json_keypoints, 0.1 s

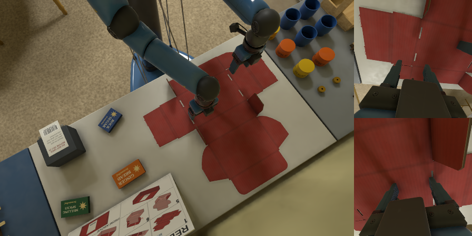R 496 -55 15, 0 0 -100, -5 -100 0, 80. L 440 154 88, 0 -9 -100, -5 -100 9, 56. Base. Camera 663 -248 804, -24 12 -96, 53 85 -3
{"right": {"points": [495.5, -54.8, 134.8, 498.4, -5.0, 14.8, 493.5, -104.7, 14.9]}, "left": {"points": [439.5, 164.3, 208.0, 437.9, 116.2, 91.7, 441.4, 191.8, 85.2]}, "base": [0.0, 0.0, 0.000]}

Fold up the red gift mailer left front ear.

{"right": {"points": [494.8, -54.7, 122.5, 497.3, -5.1, 2.4, 492.5, -105.0, 2.7]}, "left": {"points": [401.1, 191.2, 195.8, 398.5, 143.5, 79.4, 402.0, 219.2, 73.1]}, "base": [0.1, 0.0, 0.000]}
